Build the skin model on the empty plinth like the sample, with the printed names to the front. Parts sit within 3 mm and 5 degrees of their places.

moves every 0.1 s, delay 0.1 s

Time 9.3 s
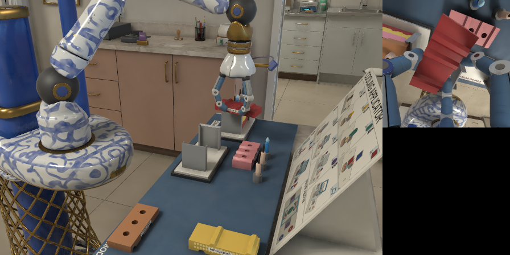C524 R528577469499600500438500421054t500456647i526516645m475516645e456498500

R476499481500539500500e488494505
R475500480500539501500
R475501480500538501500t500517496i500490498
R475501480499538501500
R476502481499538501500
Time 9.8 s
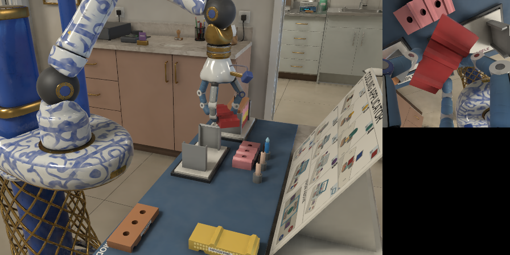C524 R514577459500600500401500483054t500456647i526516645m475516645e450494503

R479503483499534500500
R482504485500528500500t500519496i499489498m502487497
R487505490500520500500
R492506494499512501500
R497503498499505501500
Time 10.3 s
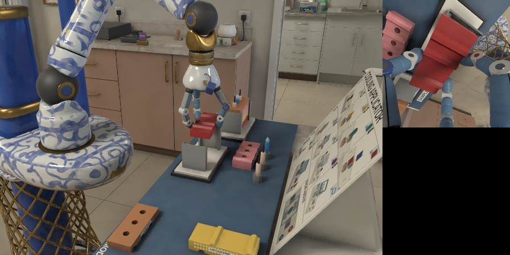C524 R504580452500600500406500535054t500455647i526516645m475516645e447493504

hold
R500500499500500500500
hold
R499500500
R497501503500500498500
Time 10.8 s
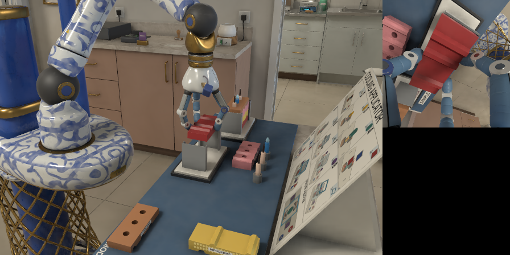C524 R504580451499600499407499538054t500455647i526516645m475516645e448494505

R494503505
R495502504500500499500
hold
hold
hold
hold
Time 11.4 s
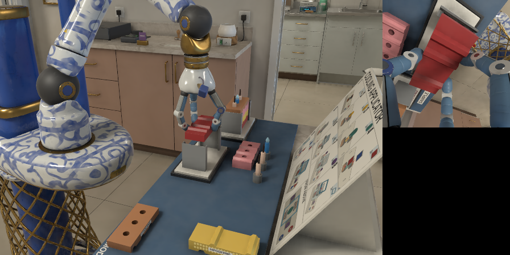C524 R502582453501600499407501538054t500455647i526516645m475516645e445493505

R500504500
R500509500500501499500
R500511500
R499512500
R500512499
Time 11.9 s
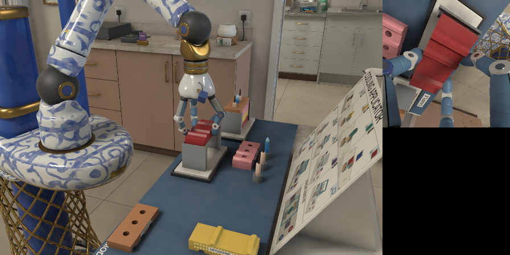C524 R502585453502600500408502539054t500455647i526516645m475516645e446493506

R500512499
R499514500
R499516500
R500520500
R500523499
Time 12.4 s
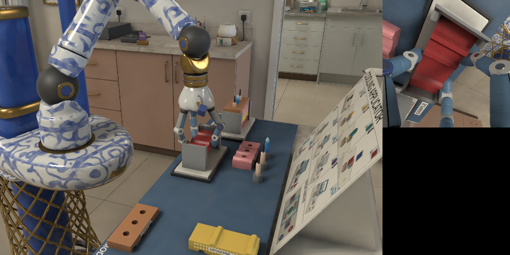C524 R502594453502600500408502538054t500455647i526515645m475516645e450495506

R500519500
R500512500
R499505500
hold
hold
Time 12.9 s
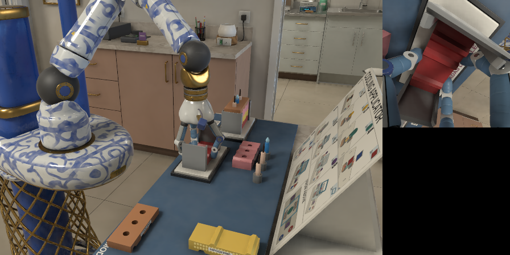C524 R502601453502600499408502538054t500455647i526515645m475516645e454498505

hold
Rt500510498i499496499m502495499
R500499500t500499500i499500500m501500500
Ri501500500m499500500
Rt500499500i502500500m498500500
Rt500499500i503501500m497501500
Rt500498500i504501500m497501500
Rt500492500i514507501m486506501
Rm485507501
Rt500496500i511506501
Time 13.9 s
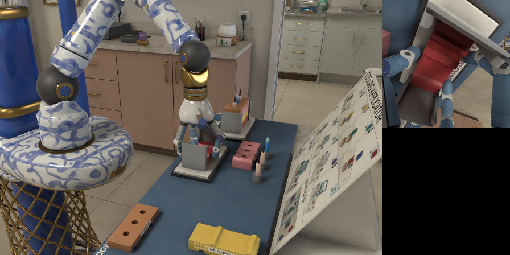C524 R502601453502600500408502538070t500448647i534520646m468520646e454498505

Rt500502500
R500499500t500501500i505503500m495502500
R501492500t500502500
R502484500m497501500
R502472500e489494502
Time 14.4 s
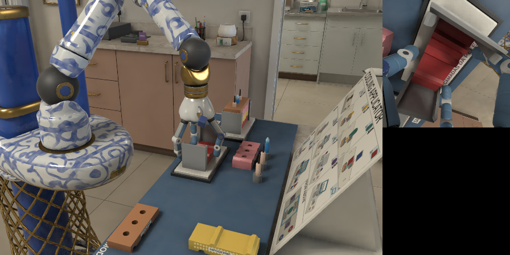C524 R503599453502600500408502538086t500447647i543525646m457525647e453497505

R501461499e485491501
R501458494500496500500
R502461485500491500500
R505476466500482501500
R506491450500473501500
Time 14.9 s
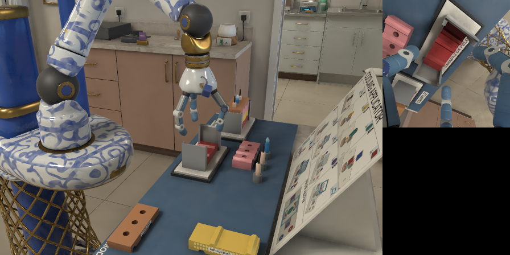C524 R504579448502600500404502529087t500448647i544526646m456526647e446492504

R507498441500469501500
R507499439499468500500
R507500439499467500500
R507500439499466500500
R507500439499467499500
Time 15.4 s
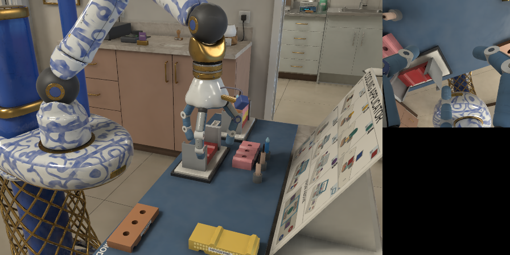C524 R506578416500600500404500471087t500448647i544526646m456526647e459497482

R507500439499467499500
R507501439499467499500
R507502440499468499500
R506507442499469499500
R505514447499472499500
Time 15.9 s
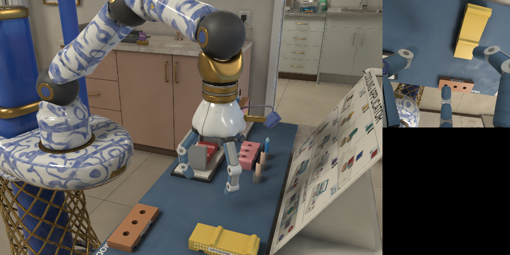C524 R509578383499600500439500421087t500448647i544526646m456526647e466509455

R503527463499480499500
R502536480499489499500
R502531492
R501521498e506507501
R500511500
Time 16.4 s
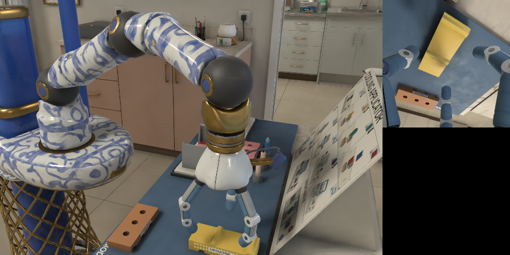C524 R510593369500600500461500408087t500448647i544526646m456526647e468523438

R500503501500500500500
hold
hold
R501505500500499500500
R501511501
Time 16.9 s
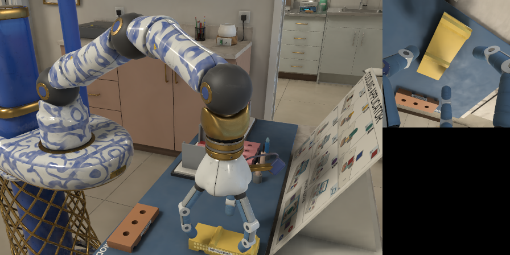C524 R510594369500600500461500408087t500448647i544526646m456526647e469524439

R501518501
R501521500t500503500i497498501m502499500
R500518500500499500500t500508500i493495501m507496500
R499513500t500512500i490494500m510494500
Rt500512500i490494500m510494500
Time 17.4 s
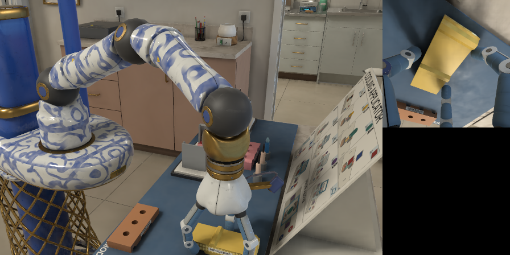C524 R510604369499600500463500407078t500453647i540523647m459524647e470527439

Rt500503499i496498499m504498499
Rt500505498i492495498m507496498
Rt500511497i487491496m513492496
Rt500513497i486490496m514491496
Rt500517497i487490496m513490497
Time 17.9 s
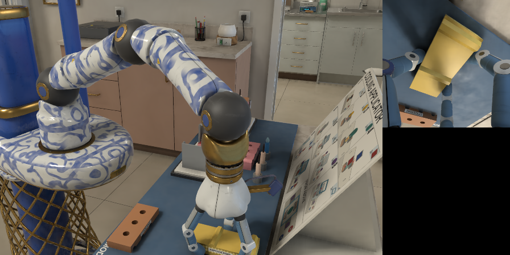C524 R510605369499600500463500407060t500458646i530519645m470520645e470527439

Rt500518496i490489497m508490498
Rt500517497i488490496m510491497
hold
hold
R500491501500501500500t500515497i493490497m508490497
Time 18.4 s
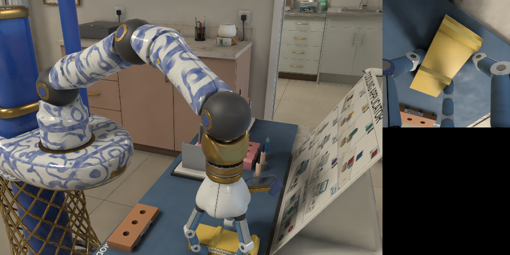C524 R510605369499600500463500407054t500459647i525519645m474520645e470527439

R500482503500502500500t500513497i496491498m505491498
R499471512500506500500t500512497i498492498m503492498
R498463523500512500500t500511498i499493499m501493499
R496464536500519500500t500510498i498495499m501495499
R494469545501525501500i497494499m502494499
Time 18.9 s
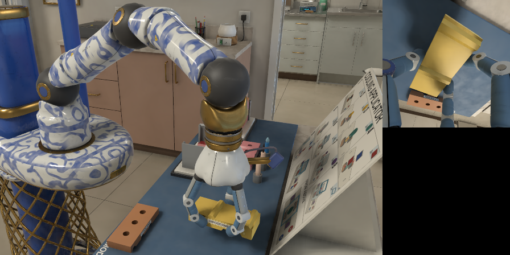C524 R510591376500600500450500413055t500458647i526519645m474519645e469520444

R494477553501529501500t500512497i495494498m504494498e495470549
R494484557500531501500i495493498m505493498
R493489561500533501500
R492493562501534501500t500512498
R493496563501534501500
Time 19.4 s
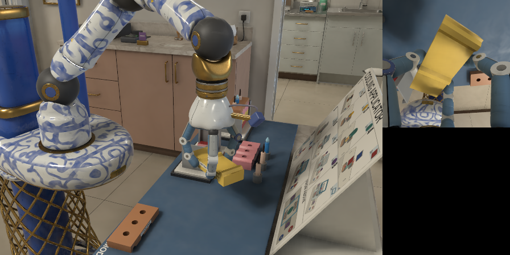C524 R507582406500600499411500454055t500459647i526520645m474520645e465503471

R493499564501535501500
R493500564501535501500e478488546
R493500563500534501500e478492544
R494499555500530501500t500511498i497493499m503494499e479495537
R495499545501524500500e483498529
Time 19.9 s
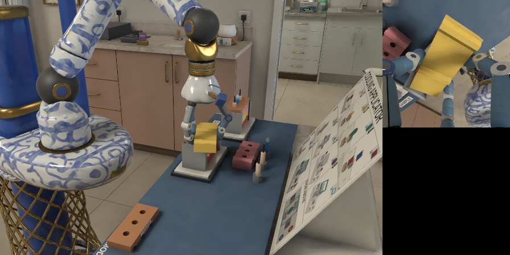C524 R504582440500600499401500515055t500459647i526520645m474520645e453494496

R497500531501517500500t500510498i497494499m502494499e489499520
R498500520501511501500i498494499
R500500509500505501500m502494499
Rt500509498
R500499500m501495499
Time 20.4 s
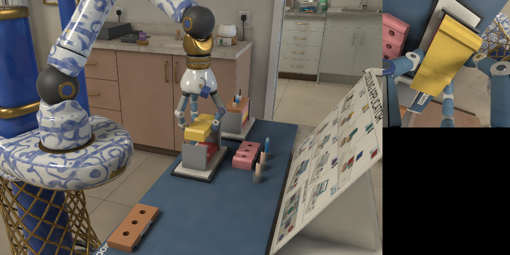C524 R503582453500600499408500538055t500458647i526520646m474520645e447494506

hold
R499500500t500510498m502494499
R500504500t500511498i497494498m503494498
R500508500i496493498m504493498
R500511500
R500512500
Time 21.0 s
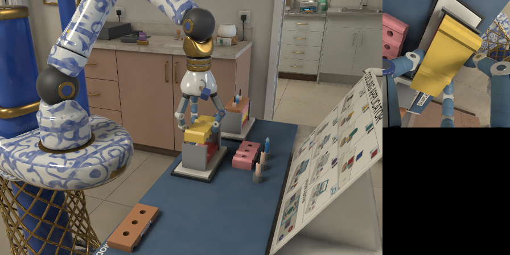C524 R503584453499600500407499538055t500458647i526520645m474520645e448494506

R500512500t500512498
R500513500
R500517500i496493498
R500520500
R499517499
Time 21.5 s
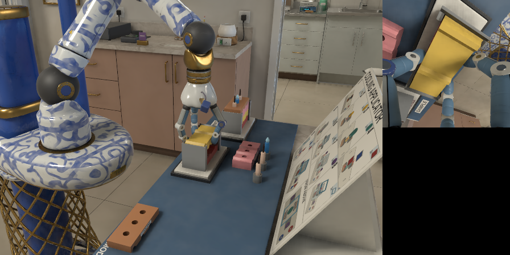C524 R503592453499600500407499538055t500458647i526519645m474520645e452497506

R499510500
R499504500
R500501500t500511498i497494499m503494499
hold
hold
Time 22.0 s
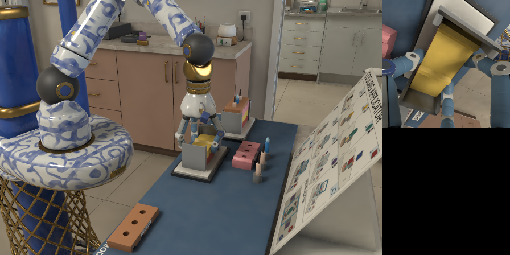C524 R503597453499600500407500538055t500458647i526520645m474520645e454498506

Rt500505499i498497499m502497499
R500499500t500499500i499500500m501500500
Ri501500500m499500500
R500500500t500499500i502500500m498501500
Rt500498500i503501500m497501500
Rt500497500i503501500m497501500
Rt500492500i512505501m489504501
Rt500494500i513504501m488504501
Rt500497500m489503501
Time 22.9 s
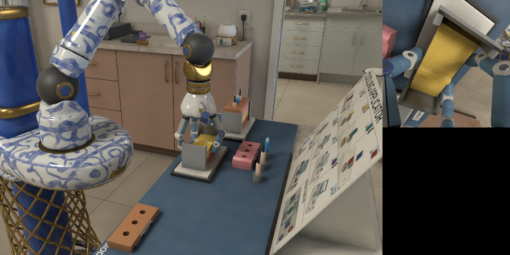C524 R503597453499600500407500538065t500453647i530522646m470522646e454498506

Rt500501499i506501500
R500498500i504500500m496500500
R499491500t500501500
R499482500
R501470500
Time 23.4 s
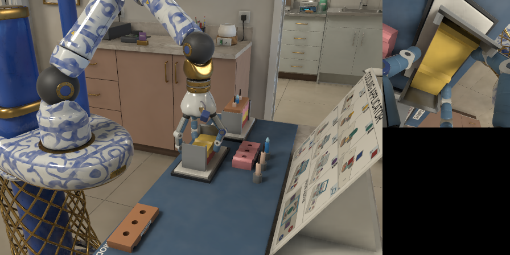C524 R503595453499600500407500538082t500451646i542525647m458524646e453497506

R507461502
R525466505
R544478507501500500500
R555495508
R555509508
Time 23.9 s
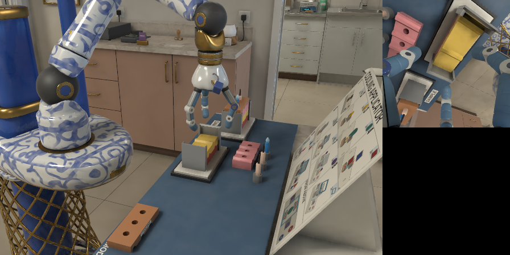C524 R513579454500600500407500538082t500451647i543524647m458524646e453498506

R543525507
R529537504
R514533501
R505523500500501499500
R501512500
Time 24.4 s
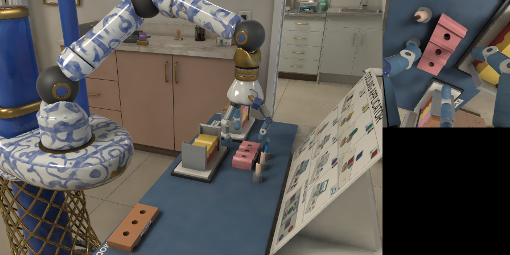C524 R533591456499600500407499538082t500451647i543524647m458524646e470511504

hold
hold
hold
R500505500
R500510500500499500500
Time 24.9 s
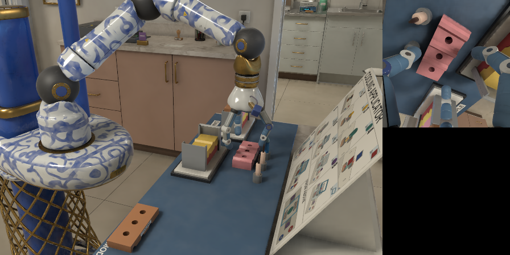C524 R533595456500600500408500539082t500451647i543524647m458524646e471512504

R499515500
R499518500t500503500i498499500m503499500e504508505
R500515500t500508500i493496500m507496500
R500510500499500499500t500505500i496498500m503498500
R500505500t500505499i494496499m506496499
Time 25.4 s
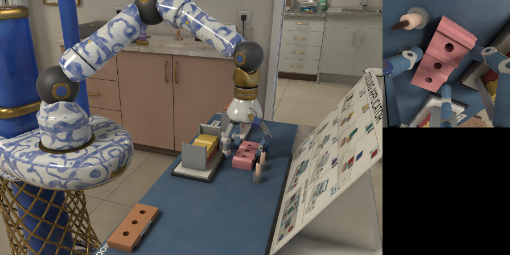C524 R533602456500600500407500538074t500455647i539523647m461523646e473515505

R500502500500500500500t500508498i489494498m511494498
Rt500515497i482489496m518489496
R501499499
Rt500517496i487490496m513490496
Rt500518496i491489497m508490497
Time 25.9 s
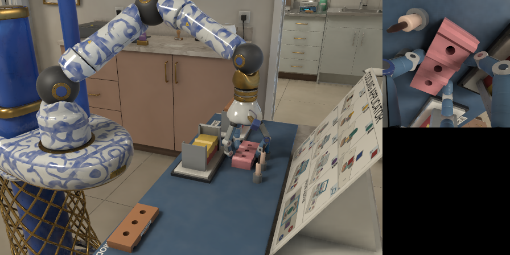C524 R533603456500600499407500538057t500458646i528520645m473519645e473516505

Rt500517496i493489497m506490497
Ri494488497m506489497
R500498500
R500492500500499500500t500516497i494487497m505488498
R499484500500498500500
R497473500500492500500i495487497m504487497
R496463499500485500500
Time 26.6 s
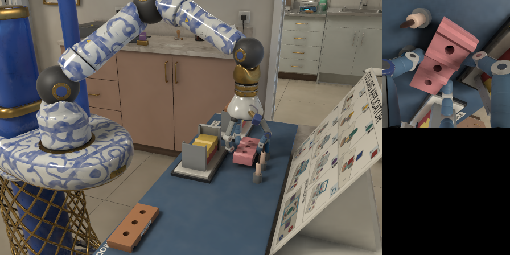C524 R533599456500600499406500535056t500457647i528518645m473518645e472514505

R493462498500475500500
R491467498500466500500t500518496i496488498m503489498
R489475498500462500500
R489483497500461500500i497487498m502489498
R490488497500461501500
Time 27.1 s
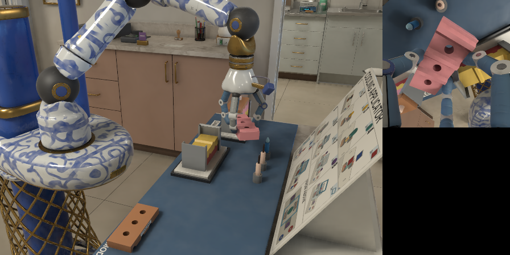C524 R529582455500600499402500479056t500457647i528517646m472517645e463503501

R490491497500461501500
R489493497500461500500i497488497m502488498e488489492
R488495497500461500500
R489497498500460500500i489493496m511493496
R490498497500461500500
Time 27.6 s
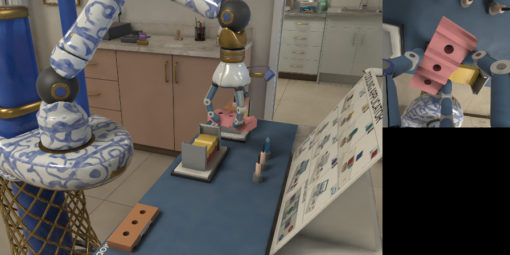C524 R523578454500600500442500419057t500457647i528517646m472517646e456496495

R489499497500461500500
R489499498500461500500t500515496i492490496m507491497
R489500497500460500500t500513497i496491498m503491498
R489500497500460500500t500511498i499492499m500492499
R489500497500461500500t500510498i500493499m499493499
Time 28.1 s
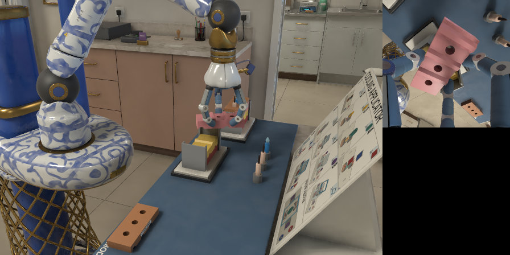C524 R517578452500600500513500401054t500458647i526519645m475519645e449491489

R489499497500461500500i500493499
R489500498500461500500
R489501498500461500500t500513497i497491498m503492498
R490501497500464500500t500515497i496490498m505491498
R492502498500469501500
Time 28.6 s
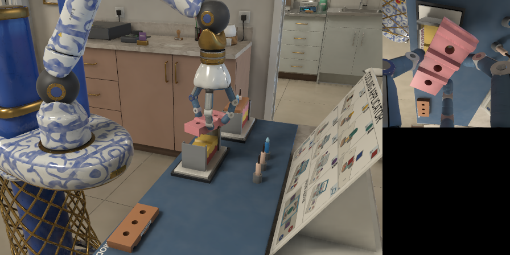C524 R511579451500600500576500435055t500458647i526519645m474518645e443488484

R494502499500478501500
R496503499500487500500t500514497i497490498m503491498e498500501
R498502499500494500500i498491498m502492498e500500503
R500500500500498500500
Rt500513498i499492499m501493499
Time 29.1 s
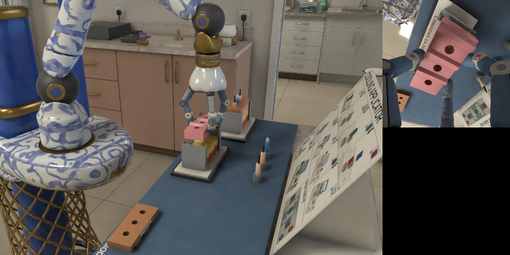C524 R509580451500600500592500461055t500458647i526518645m474518645e441487483

Rt500513497
R500500500i499491498m501492499
R500503499500499502500i495494498m504494498
R500507498501498503500
R501510498501499502500t500514497i494494498m505493498
R500511499i495492498
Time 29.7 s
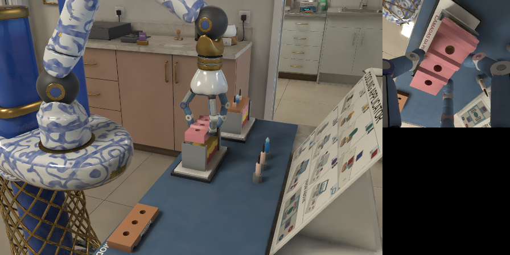C524 R509582450497600500593503463055t500458647i526519645m475519645e443488483

R500513500
R500515500i496492498
R500513500
R499508500t500513497i497493498m503493498
hold
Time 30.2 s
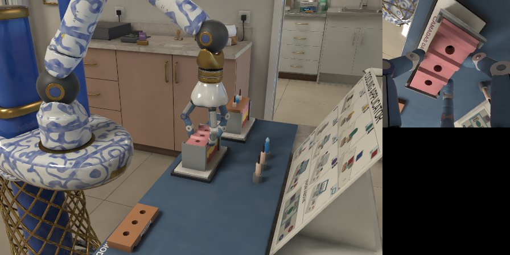C524 R509590450497600501593503463054t500458647i526519645m475519645e447490483

hold
R500500500i496492498m504493498
Rt500514497i495491498m505492498
Rt500511498i496494498m504494498
Rt500504500i499498500m501498500
R500499500t500499500i501500500m499500500
Rt500499500i501501500m498501500
Rt500498500i502501500m498501500
Rt500498500i503501500m497501500
Rt500495499i508503500m493503500
Rt500492500i513504501m487504501
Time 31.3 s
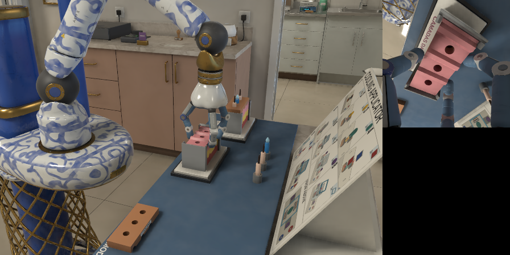C524 R509590450497600501593503463060t500455647i528521645m473520645e447490483

Rt500495500m488504501
Rt500499500i508502501m491502501
Rt500503500
R500499500t500499500i505502501m495502501
R500492499t500499500i504501500
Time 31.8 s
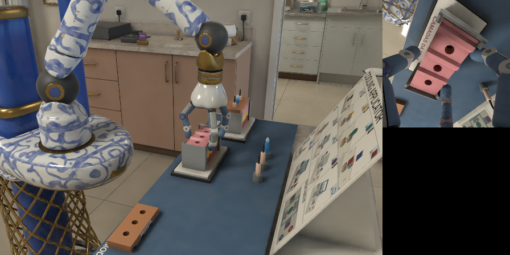C524 R509590450497600501593503463081t500450647i540524646m459524646e447490483

R499484496t500498500m497501500
R495476489
R490474480
R483479467
R477489456500499500500
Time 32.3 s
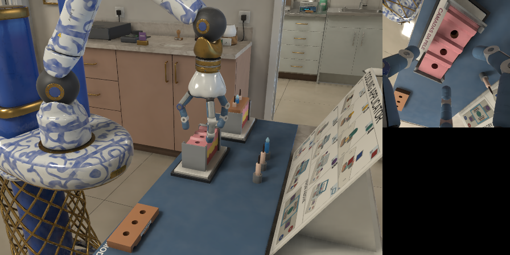C524 R507581445497600501593503463086t500449647i544525647m456526647e442488482

R474495450
R472497448499500500500
R472499448499500499500
R472500447e505504485
R472503447
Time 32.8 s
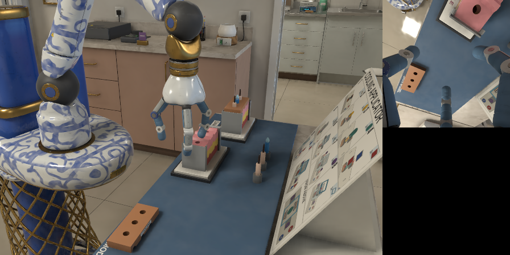C524 R492577420498600501593502463087t500449647i544525647m456526646e439487473

R473506449499500500500
R472511451
R474516454499500499500
R478525463
R484531473
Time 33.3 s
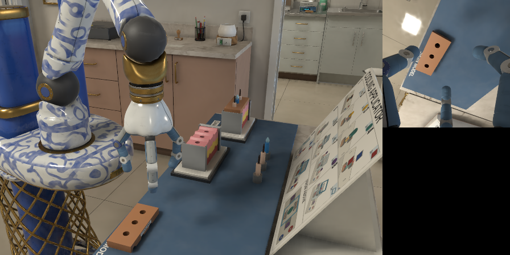C524 R476582393499600501593501464087t500449647i544525647m456526646e444491461

R491527485
R496520494
R499510499
R499503500
hold
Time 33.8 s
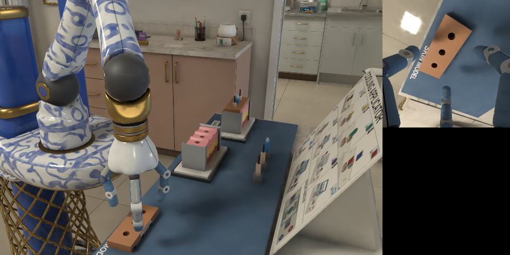C524 R471594385499600501593501464087t500449647i544525647m456526646e448496454

hold
R500505500499500500500
R500512500
R501518500
R501522500t500503500i497499500m503499500e510508496
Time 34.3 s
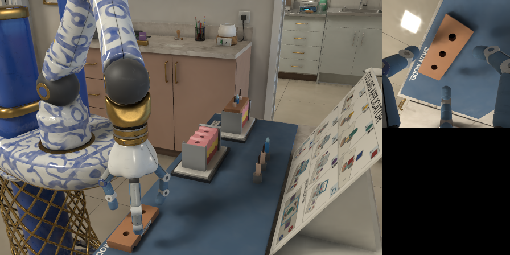C524 R471597385499600500593501464087t500449647i544525647m456526646e448496454

R500519500t500508500i493496500m507496500
R500513500t500512500i490494500m511494500
R500506500t500512500i490494500m510494500
Rt500504499i495497499m505497499
R500500500499499500500t500507498i489494498m509494498
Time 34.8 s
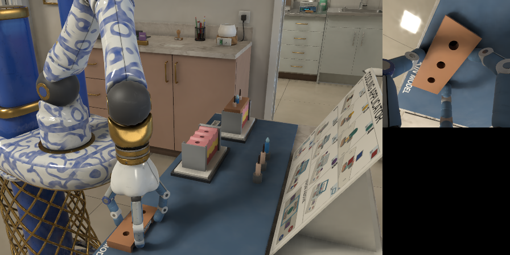C524 R471605385499600500593501464068t500458647i537521647m464521647e452499451

R500500500t500513496i484490495m515490495
R500499500500500500500
Rt500517496i488489496m513489496
Rt500518496i493489498m508489498
Rt500516497i495489498
